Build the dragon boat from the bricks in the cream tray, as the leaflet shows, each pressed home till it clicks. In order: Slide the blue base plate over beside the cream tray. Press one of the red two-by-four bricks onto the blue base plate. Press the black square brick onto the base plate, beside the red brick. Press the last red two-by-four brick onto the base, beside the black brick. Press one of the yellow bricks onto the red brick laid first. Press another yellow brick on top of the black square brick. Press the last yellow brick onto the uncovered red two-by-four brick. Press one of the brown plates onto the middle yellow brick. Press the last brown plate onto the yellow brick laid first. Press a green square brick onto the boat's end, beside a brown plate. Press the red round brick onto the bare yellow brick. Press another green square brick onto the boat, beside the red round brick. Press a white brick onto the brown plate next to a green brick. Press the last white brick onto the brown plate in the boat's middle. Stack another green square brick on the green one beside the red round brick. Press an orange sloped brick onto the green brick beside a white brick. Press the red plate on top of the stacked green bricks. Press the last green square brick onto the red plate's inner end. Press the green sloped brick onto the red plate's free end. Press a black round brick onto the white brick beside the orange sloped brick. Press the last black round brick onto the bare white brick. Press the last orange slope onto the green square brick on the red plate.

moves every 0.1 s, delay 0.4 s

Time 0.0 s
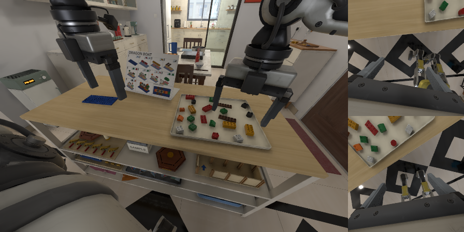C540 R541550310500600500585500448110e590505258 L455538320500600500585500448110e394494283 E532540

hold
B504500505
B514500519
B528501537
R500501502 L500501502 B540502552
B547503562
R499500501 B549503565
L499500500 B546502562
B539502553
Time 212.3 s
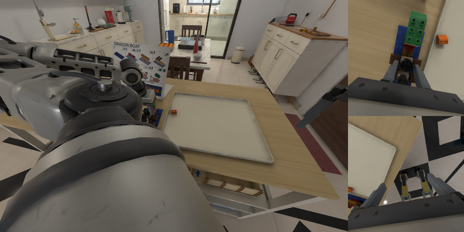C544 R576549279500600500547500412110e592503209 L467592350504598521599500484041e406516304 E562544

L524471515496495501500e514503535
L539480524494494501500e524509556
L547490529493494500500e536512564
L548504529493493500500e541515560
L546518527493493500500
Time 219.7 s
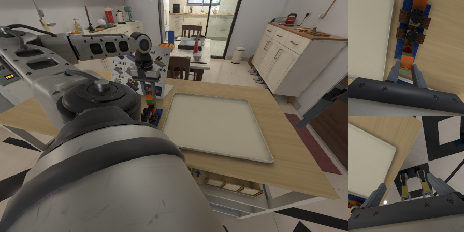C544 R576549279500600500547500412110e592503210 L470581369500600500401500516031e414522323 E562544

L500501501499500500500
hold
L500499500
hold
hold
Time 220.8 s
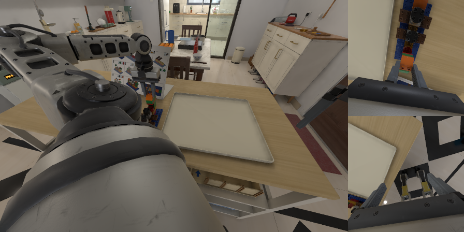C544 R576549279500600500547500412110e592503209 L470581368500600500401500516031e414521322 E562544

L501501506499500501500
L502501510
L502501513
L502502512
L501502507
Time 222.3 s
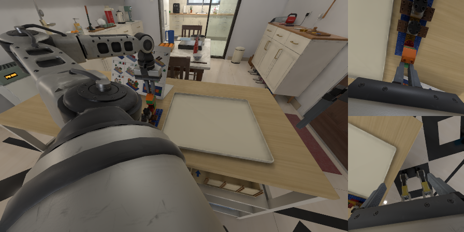C544 R576549279500600500547500412110e592503209 L471582374500600499401500516012e417522326 E562544

L500509500500500500500
L500512500
L500514500
L500501501
hold
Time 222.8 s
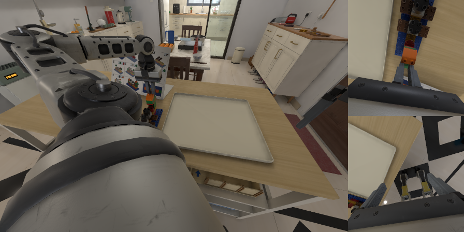C544 R576549279500600500547500412110e592503210 L471583374500600500401500516012e417522327 E562544

hold
hold
hold
hold
L500488499
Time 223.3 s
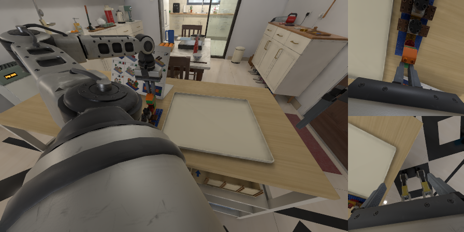C544 R576549279500600500547500412110e592503209 L471583374500600499401500516012e417522327 E562544

L500474498
L500460496
L500454492
L500461481
L501473470
L501487468
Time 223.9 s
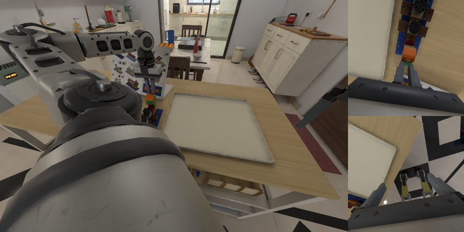C544 R576549279500600500547500412110e592503209 L471578374500600500401500516012e417521326 E562544

L501496473e491503488
L501500484
hold
hold
hold
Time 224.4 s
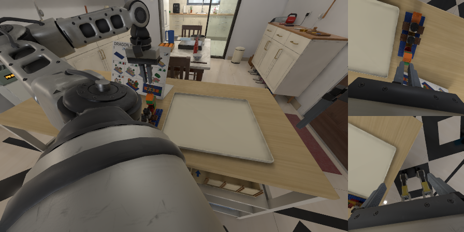C544 R576549279500600500547500412110e592503210 L471561363500600500401500516012e414520322 E562544

L500497500500500500540
L500493500500500500540e500494499
L500491500500500500540e500490498
L500492500500500500518e500491498
L500495500e500496499
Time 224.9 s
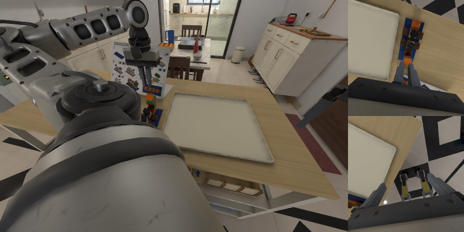C544 R576549279500600500547500412110e592503209 L472561359500600500401500516012e413520320 E562544

Le500497499
hold
hold
hold
hold
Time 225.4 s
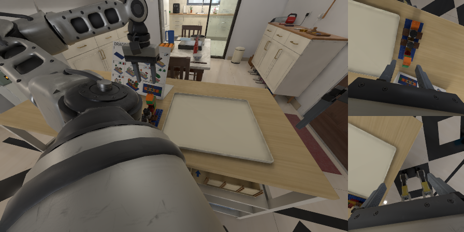C544 R576549279500600500547500412110e592504209 L472558359500600500401500516063e413517320 E562544

hold
hold
hold
hold
hold
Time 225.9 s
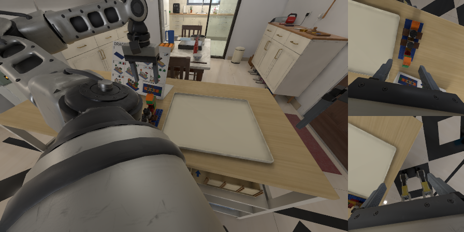C544 R576549279500600500547500412110e592503209 L472558359500600500401500516070e413517319 E562544

hold
hold
hold
hold
hold
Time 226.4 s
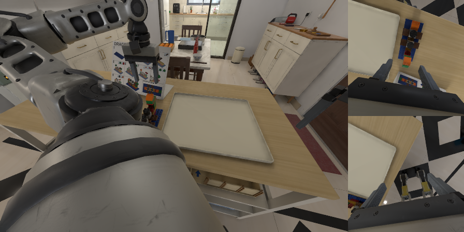C544 R576549279500600500547500412110e592503209 L472558359500600500401500516070e413517319 E562544

done
